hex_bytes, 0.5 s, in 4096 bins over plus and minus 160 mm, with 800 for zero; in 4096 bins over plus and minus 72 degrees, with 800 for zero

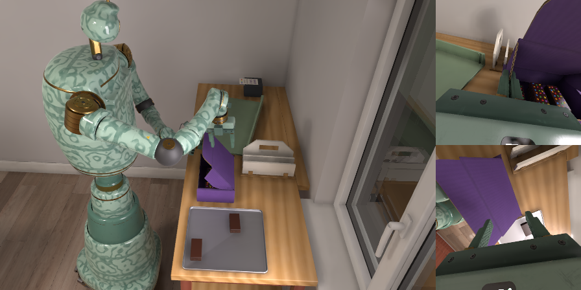R 54 882 1206, 15 99 5, 97 -14 -18, 70. L 11 1015 1355, 97 22 -4, -5 3 -100, 2. Base. Camera 1129, 2 59 81, 100 -4 0

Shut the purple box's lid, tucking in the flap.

9B775885D8CE7A572D5D1800800800800800800FFF800800800
